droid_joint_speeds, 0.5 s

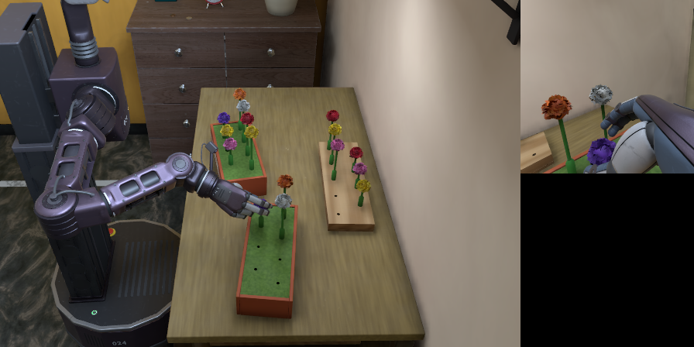R joints 119 99 -117 128 -153 56 -57, 476 -407 140, 74 23 -63, 45 -87 21, 44, tips 13 11 105, 20 68 105, 5 67 105, -8 34 53, -18 33 48. Torso joints 522. Base. Camera 402 -1257 965, 6 76 -65, 100 -8 0

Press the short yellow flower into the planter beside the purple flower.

[0.07, -0.09, 0.26, -0.06, 0.35, 0.15, -0.24, 0.45, 0.000, 0.000, 0.000, 0.000, 0.000, 0.000, 0.000, 0.000, 0.000, -0.002, 0.000, 0.002, -0.001, 0.001, 0.002, 0.000, 0.000, 0.000, 0.000]
